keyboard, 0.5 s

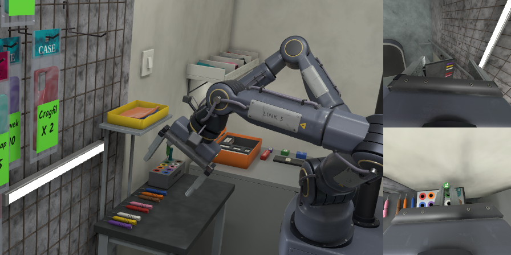R -15 577 1776, -66 71 23, 34 0 94, 12. L -6 423 1077, -45 87 22, -82 -50 28, 110. Base. Camera 713, 3 28 96, 99 -10 0

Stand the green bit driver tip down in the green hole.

R> a1 f12 w1 x2
